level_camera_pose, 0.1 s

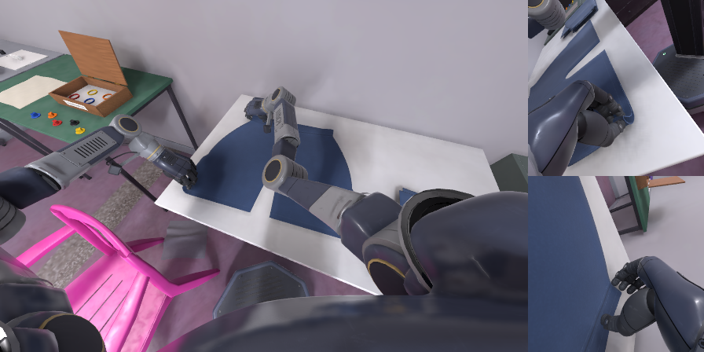R -30 531 678, 8 86 50, -95 -9 30, 49, tips 14 15 124, 21 79 126, 4 79 125, -13 79 122, -28 82 110. L -273 535 323, 5 100 -2, -95 5 30, 0, tips 17 -44 122, 23 -57 125, 4 -54 124, -12 -51 122, -27 -53 109. Base. Head -15 56. Camera 1331, 0 83 56, 100 0 0
R492633419508586550405491530049t500500500i500500500m500500500r500500500l500500500 L432634331505600498405505530000t500500500i500500500m500500500r500500500l500500500 B500500500 E500500

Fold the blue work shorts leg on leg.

R492634419508586550405491530049 Lt501477488i497517493m501505497
